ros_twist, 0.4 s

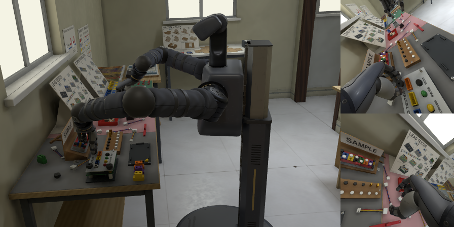R 486 -76 163, 0 0 -100, 97 -25 0, 29, tips 15 16 124, 15 78 125, 6 43 74, -10 40 66, -22 39 60. L 536 226 72, -1 0 -100, -36 93 0, 19, tips 14 -30 125, 24 -65 126, 6 -64 126, -10 -40 66, -21 -39 59. Base. Camera 9 1351 659, 17 -92 -35, -99 -17 -4

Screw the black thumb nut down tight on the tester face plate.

right_twist: {linear: {x: 0.000, y: 0.000, z: 0.000}, angular: {x: 0.00, y: 0.00, z: 0.00}}
right_gripper: {position: 0.029}
right_thumb: {thumb_x: 0.000, thumb_y: 0.000, thumb_z: 0.000}
right_index: {index_x: 0.000, index_y: 0.000, index_z: 0.000}
right_middle: {middle_x: 0.000, middle_y: 0.000, middle_z: 0.000}
right_ring: {ring_x: 0.000, ring_y: 0.000, ring_z: 0.000}
right_little: {little_x: 0.000, little_y: 0.000, little_z: 0.000}
left_twist: {linear: {x: -0.001, y: 0.002, z: -0.001}, angular: {x: 0.00, y: 0.00, z: 0.00}}
left_gripper: {position: 0.002}
left_thumb: {thumb_x: 0.004, thumb_y: -0.024, thumb_z: -0.008}
left_index: {index_x: -0.002, index_y: 0.008, index_z: -0.002}
left_middle: {middle_x: 0.000, middle_y: 0.004, middle_z: -0.004}
left_ring: {ring_x: 0.000, ring_y: -0.001, ring_z: -0.006}
left_little: {little_x: 0.001, little_y: 0.000, little_z: -0.006}
cmd_vel: {linear: {x: 0.000, y: 0.000}, angular: {z: 0.000}}
